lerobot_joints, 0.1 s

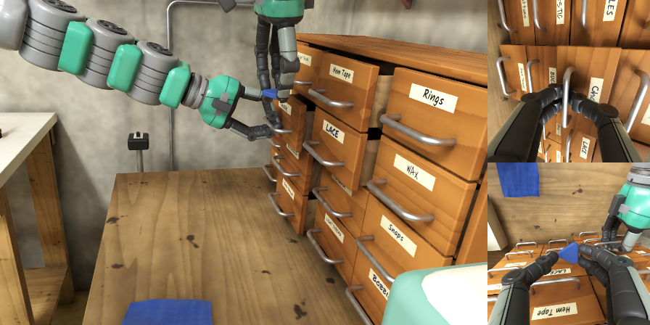R joints -16 13 4 5 -6 37 -46, 695 -107 305, 13 2 -99, 57 81 9, 29, tips 0 -24 145, 12 22 146, -12 22 147. L joints -34 7 30 23 23 0 98, 804 -29 210, 76 -53 -37, 30 -21 93, 0, tips 0 0 141, 12 -1 144, -12 -1 144. Camera 263 -425 404, 70 61 -38, 67 -74 5
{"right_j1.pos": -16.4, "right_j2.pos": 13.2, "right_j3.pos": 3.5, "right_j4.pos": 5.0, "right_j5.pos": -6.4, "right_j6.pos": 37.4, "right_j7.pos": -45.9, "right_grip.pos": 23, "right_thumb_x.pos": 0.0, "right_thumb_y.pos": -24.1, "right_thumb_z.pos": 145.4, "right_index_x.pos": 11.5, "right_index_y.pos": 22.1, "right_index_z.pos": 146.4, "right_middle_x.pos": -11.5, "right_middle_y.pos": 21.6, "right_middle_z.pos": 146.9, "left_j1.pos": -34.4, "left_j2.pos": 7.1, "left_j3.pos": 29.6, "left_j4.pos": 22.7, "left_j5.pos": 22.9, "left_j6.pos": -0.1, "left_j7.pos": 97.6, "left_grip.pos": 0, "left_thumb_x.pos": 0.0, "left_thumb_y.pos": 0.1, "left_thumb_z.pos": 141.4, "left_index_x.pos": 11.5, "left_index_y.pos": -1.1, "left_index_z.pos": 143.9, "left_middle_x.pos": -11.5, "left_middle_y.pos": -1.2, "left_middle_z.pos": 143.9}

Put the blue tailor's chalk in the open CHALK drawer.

{"right_j1.pos": -16.4, "right_j2.pos": 13.2, "right_j3.pos": 3.5, "right_j4.pos": 5.0, "right_j5.pos": -6.4, "right_j6.pos": 37.3, "right_j7.pos": -45.9, "right_grip.pos": 11, "right_thumb_x.pos": 0.0, "right_thumb_y.pos": -19.8, "right_thumb_z.pos": 144.3, "right_index_x.pos": 11.5, "right_index_y.pos": 19.2, "right_index_z.pos": 145.5, "right_middle_x.pos": -11.5, "right_middle_y.pos": 17.8, "right_middle_z.pos": 145.9, "left_j1.pos": -31.0, "left_j2.pos": 6.3, "left_j3.pos": 29.9, "left_j4.pos": 24.2, "left_j5.pos": 22.2, "left_j6.pos": -0.6, "left_j7.pos": 96.6, "left_grip.pos": 0, "left_thumb_x.pos": 0.0, "left_thumb_y.pos": -21.0, "left_thumb_z.pos": 126.9, "left_index_x.pos": 11.5, "left_index_y.pos": 16.0, "left_index_z.pos": 133.4, "left_middle_x.pos": -11.5, "left_middle_y.pos": 15.9, "left_middle_z.pos": 133.4}
